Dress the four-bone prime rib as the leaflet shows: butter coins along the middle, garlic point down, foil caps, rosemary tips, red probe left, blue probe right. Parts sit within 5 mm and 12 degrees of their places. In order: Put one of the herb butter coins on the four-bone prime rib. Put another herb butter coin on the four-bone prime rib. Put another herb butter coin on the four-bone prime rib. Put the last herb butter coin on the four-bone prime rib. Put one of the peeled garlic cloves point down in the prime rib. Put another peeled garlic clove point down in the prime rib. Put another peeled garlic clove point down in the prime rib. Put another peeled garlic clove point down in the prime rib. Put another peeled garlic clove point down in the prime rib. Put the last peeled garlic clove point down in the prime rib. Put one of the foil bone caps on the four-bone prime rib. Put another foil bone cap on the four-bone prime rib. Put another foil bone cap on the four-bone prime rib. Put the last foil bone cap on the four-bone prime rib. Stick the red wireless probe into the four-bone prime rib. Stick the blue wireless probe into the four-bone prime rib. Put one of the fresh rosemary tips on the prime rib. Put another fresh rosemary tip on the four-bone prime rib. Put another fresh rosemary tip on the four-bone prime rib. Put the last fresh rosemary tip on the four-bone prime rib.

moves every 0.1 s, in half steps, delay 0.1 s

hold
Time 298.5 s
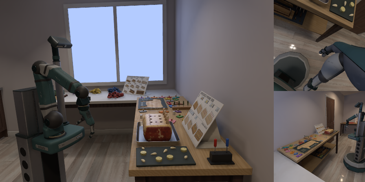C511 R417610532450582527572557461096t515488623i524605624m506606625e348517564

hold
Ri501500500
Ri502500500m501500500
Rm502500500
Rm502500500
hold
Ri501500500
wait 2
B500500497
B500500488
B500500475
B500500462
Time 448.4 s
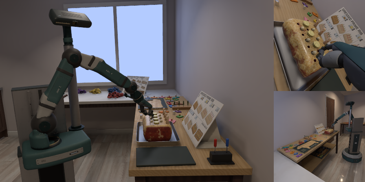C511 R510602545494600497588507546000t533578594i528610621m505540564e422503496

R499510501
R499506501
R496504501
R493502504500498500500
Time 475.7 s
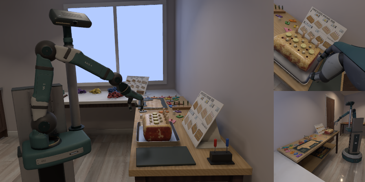C511 R497581534498597526600500509026t515518625i515574625m506543573e397493482

hold
hold
B500500494
Ri501500500 B500500482
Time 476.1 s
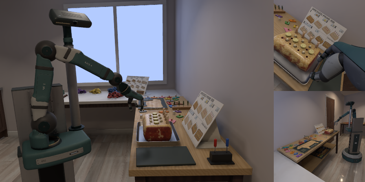C511 R497581533498597526600500508025t515519625i515574625m506543574e397493482

B500500468
R500498497 B500500455
R500498497500502500500 B500500445
R500500497 B500500436
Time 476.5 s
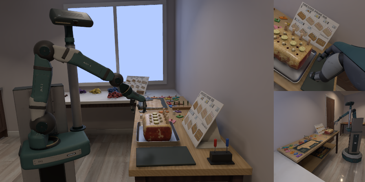C511 R502581518501597526600500495025t515519625i516574625m506543574e395493479

B500500430
B500500426
B500500424
B500500424
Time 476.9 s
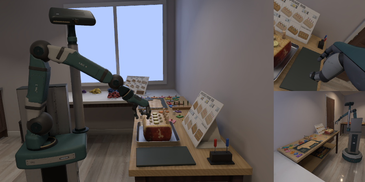C511 R505581490507597525596500474025t515519625i516574625m506543574e393493476

B500500428
B500500435
B500500443
B500500452
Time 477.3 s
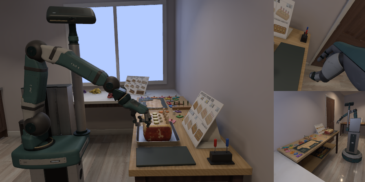C511 R502581465512597523589500455025t515519625i516574625m506543574e390493473

R500500500500500500500 B500500463
B500500476
hold
R500498502 B498500499
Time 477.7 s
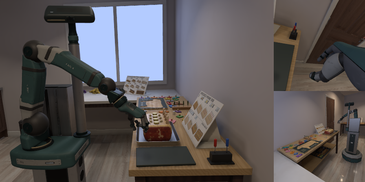C511 R500581455514597522585500448025t515519625i516574625m506543574e388493472

B493500501
B486500500
B480500500
B474500501
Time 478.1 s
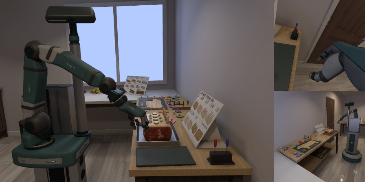C511 R500581461514597522585500448025t515519625i516574625m506543574e389493478

R500500500 B469500501
B464500500
B459500500
B453500500
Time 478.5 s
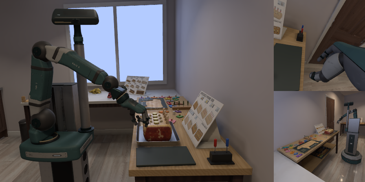C511 R502581476514597522586500448025t515519625i516574625m506543574e390493493

B448500500
B445500499
B441500499
B437500499
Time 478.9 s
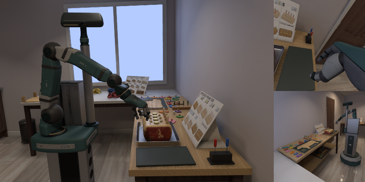C511 R505581499514596522585500448025t515519625i516574625m506543574e393493516

B434500500
B432500500
B430500499
B428500499
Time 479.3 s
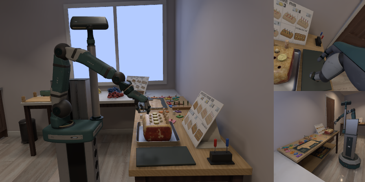C511 R508581528514597522585500448025t515519625i516574625m506543574e396493546

B427500499
B425500499
B425500499
B426500500
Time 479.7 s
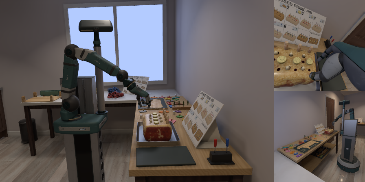C511 R511581560514597522585500448025t515519625i516574625m506543574e400493577

R500500500 B427500500
B428500500
B429500499
B431500499
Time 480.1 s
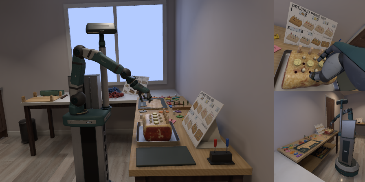C511 R515581591514597522585500448025t515519625i516574625m506543574e403493609

B434500499
B438500500
B441500500
B445500500
